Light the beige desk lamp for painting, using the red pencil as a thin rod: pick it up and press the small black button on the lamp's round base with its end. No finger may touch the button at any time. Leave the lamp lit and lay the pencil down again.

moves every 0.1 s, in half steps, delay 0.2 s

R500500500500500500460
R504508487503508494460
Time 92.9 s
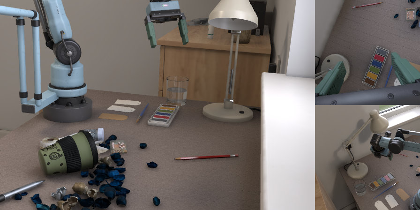C518 R509561591523587457406508467094

R510520465507520485460
R515528450513540470500
R518528446522560457460
R520528447530574446460
R519526451534578445471
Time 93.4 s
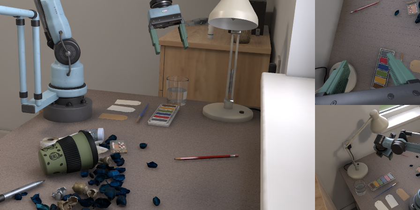C518 R512565582528586458404528493063

R519526452536576445500
R519526452540574448500
R517528452544574449500
R517526452547574449500
R519526452551572452500
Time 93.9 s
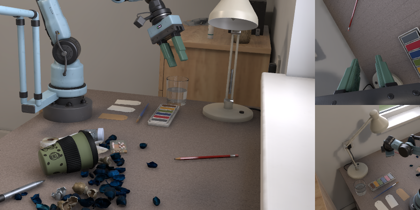C518 R516572570541583462444556561034

R519526452553572454500
R518526454557572455500
R516526454558570457500
R516526454560568462500
R516526454563566464500
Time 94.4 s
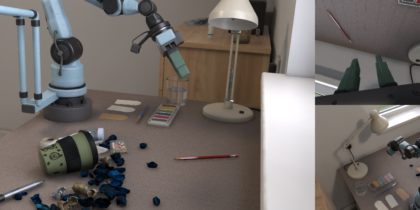C518 R521579558554579471515525596034

R516526454567566465500
R516524454567566467500
R516526454570566472500
R516526456571562476500
R516526456575562477500
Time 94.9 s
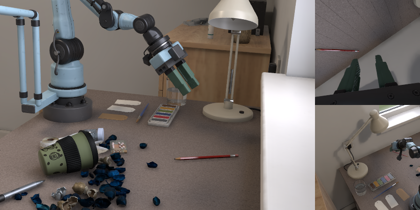C518 R525586546563575482564463567034

R516526456577562479500
R516526456576560483500
R516526454577560487500
R516524456579558490500
R516526456581558492500
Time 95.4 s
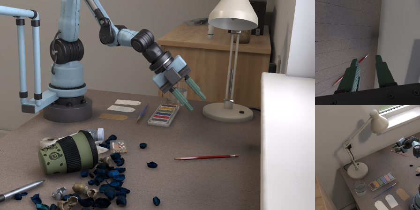C518 R529592535570571495571430490034

R516526456582558496500
R516528458583556500500
R516528458583554502500
R516530456582554506500
R517536458570546506500
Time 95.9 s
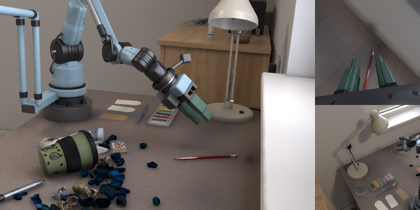C518 R533599524574567510545463419034

R520544465552532507500
R516536476530518503500
R508518489
R502504498502502500500
R500500500
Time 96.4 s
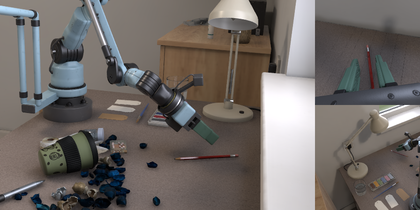C518 R536607517575564517523500403034

R500500500
R502504500
R510522502
R517540505
R519546505
R515544505
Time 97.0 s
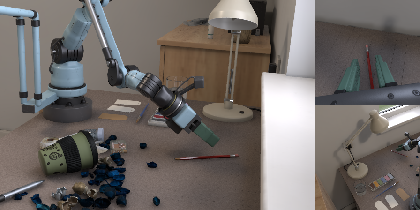C518 R538610517574565517523500403034

R512532502
R506520501
R502508500
hold
R500500502500500500466
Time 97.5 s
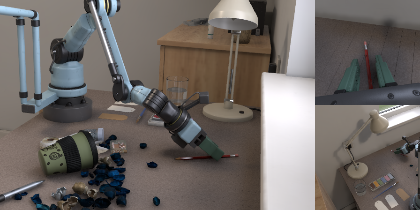C518 R541618518575564517523500403034

hold
hold
hold
hold
hold
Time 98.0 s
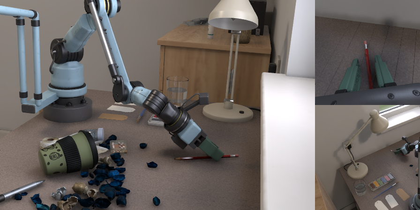C518 R541618518575564517522500403017

hold
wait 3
R504478513490492498500
R509454530478482496500
R515448551459464491500
R519454564441448488500
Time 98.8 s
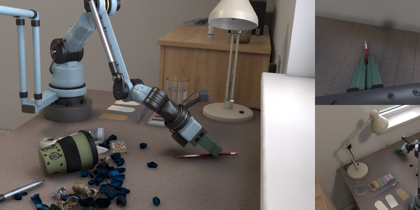C518 R542614521574565517528493404006

R522462573432440484500
R525464576430438484500
R525468576432438484500
R525470576431438486500
R527472578431436486500
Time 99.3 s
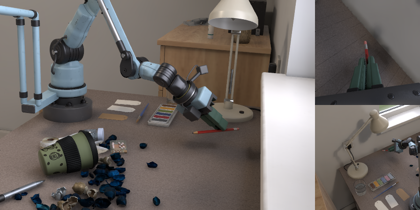C518 R547604538574566517563443446006

R527474578432436484500
R527474576432438484500
R527476578432436484500
R529478578432436484500
R529480578434436484500
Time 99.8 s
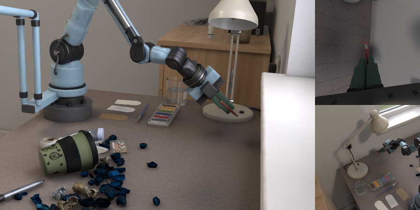C518 R554598558572567517562426525006

R529482580432436484500
R529484580432436484500
R529488580434436484500
R529494580434436484500
R526500584434436484500
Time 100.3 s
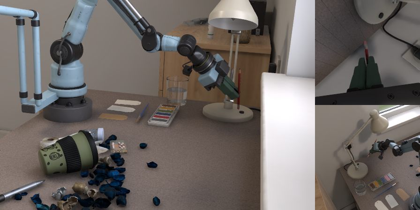C518 R562593578572568517521455587006

R524506581438440485500
R522516573453454488500
R516520560473474493500
R508516536489488496500
hold
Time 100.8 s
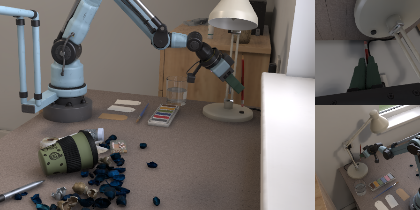C518 R568596597571568518477499597006

hold
hold
R500510510
R502518521
R501522518
R501520508
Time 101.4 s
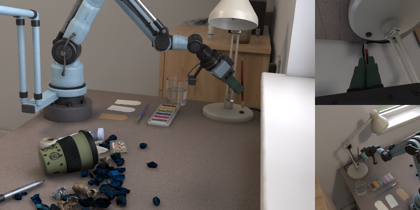C518 R568598600571568518475500597006

R500516500
R500512500
R500510500
hold
hold
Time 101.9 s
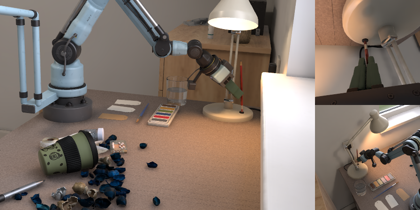C518 R568601601572567518475500597006

R495484491503504505500
R491462480509510506500
R482458454529526509500
R473468432547544510500
R470482419559558512500
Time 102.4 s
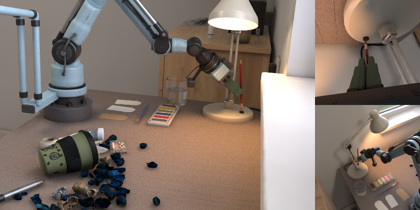C518 R567597599571568518480495598006

R470494419562560515500
R471502420564560515500
R473508420564560515500
R475512421564560515500
R475514421562560515500
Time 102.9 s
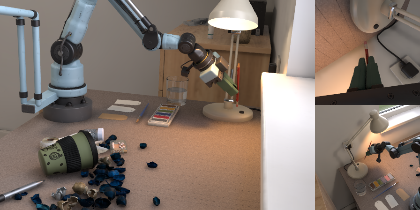C518 R559594579572567518529447580006

R475516421562560515500
R477518421564560515500
R479520423564558515500
R479520423564558515500
R477522423564560515500
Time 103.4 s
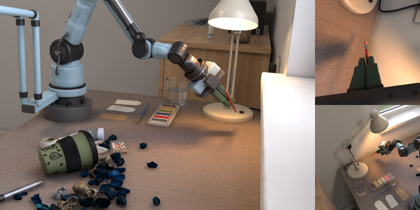C518 R553598559573566518564425516006

R477524423564560515500
R479526423564560515500
R479526423564558515500
R479528423564558515500
R479530425565558513500
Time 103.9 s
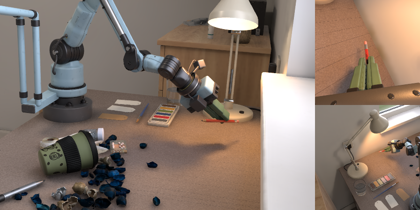C518 R548604540574565517562445444006

R478534427563556513500
R480538429558552514500
R483542444541536511500
R488542463521520506500
R493534483508510501500
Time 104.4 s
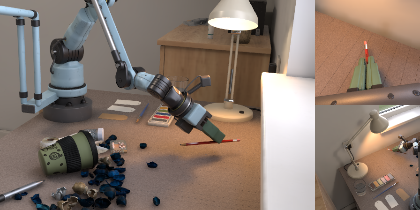C518 R542612521574565517528494404006

R497522493
R500510500
hold
hold
R502500500500498500518
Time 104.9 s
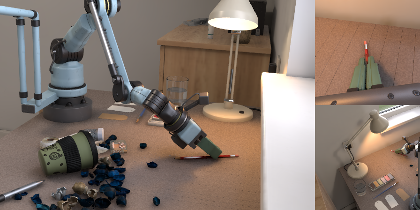C518 R541618518575564516522500402006

hold
hold
hold
hold
hold
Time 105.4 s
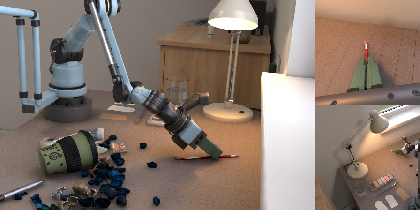C518 R541618518575564517522500403014

R498496500500500500536
R492474499
R482448497500500500540
R465428492500500500540
R448422487500500500527
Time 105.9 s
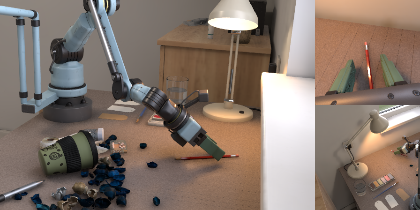C518 R539613518575564517523500403067

R442432486
R449448489
R471472493
hold
hold
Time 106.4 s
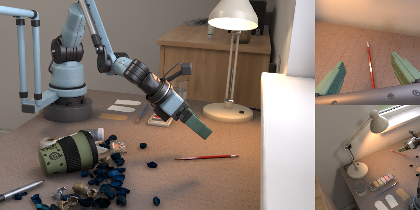C518 R528599515575564517522500403094

R500500500
hold
hold
hold
hold
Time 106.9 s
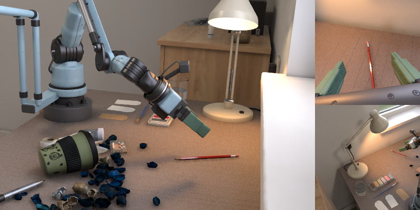C518 R527599515575564517523500403094

hold
hold
hold
hold
hold
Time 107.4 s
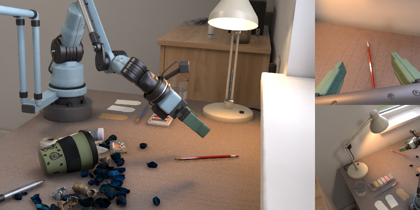C518 R527599515575564517523500403094

done
